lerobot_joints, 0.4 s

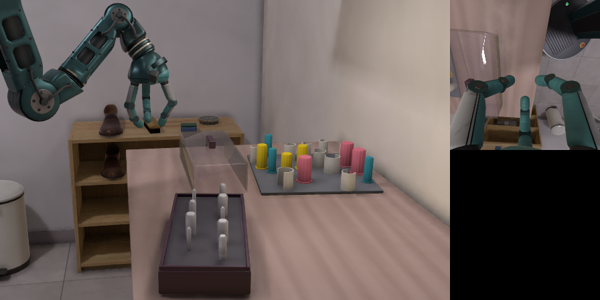R joints 11 8 126 -33 -105 -142, 395 -121 948, 0 0 -100, -41 91 0, 42, tips 0 -29 153, 25 15 152, -25 15 152. Torso joints 722. Base. Camera -542 -1100 1279, 75 60 -29, 63 -78 1
{"j1.pos": 11.2, "j2.pos": 7.6, "j3.pos": 125.9, "j4.pos": -32.9, "j5.pos": -104.9, "j6.pos": -142.0, "grip.pos": 28, "thumb_x.pos": 0.0, "thumb_y.pos": -29.2, "thumb_z.pos": 152.6, "index_x.pos": 25.3, "index_y.pos": 14.6, "index_z.pos": 152.2, "middle_x.pos": -25.3, "middle_y.pos": 14.6, "middle_z.pos": 152.2, "t1.pos": 722.1, "forward.pos": 0.0, "left.pos": 0.0, "turn_left.pos": 0.0}

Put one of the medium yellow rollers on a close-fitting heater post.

{"j1.pos": 11.4, "j2.pos": 7.7, "j3.pos": 125.5, "j4.pos": -32.7, "j5.pos": -104.7, "j6.pos": -142.1, "grip.pos": 28, "thumb_x.pos": 0.0, "thumb_y.pos": -29.1, "thumb_z.pos": 152.6, "index_x.pos": 25.3, "index_y.pos": 14.2, "index_z.pos": 153.0, "middle_x.pos": -25.3, "middle_y.pos": 14.2, "middle_z.pos": 153.0, "t1.pos": 722.1, "forward.pos": 98.2, "left.pos": -8.1, "turn_left.pos": -9.8}
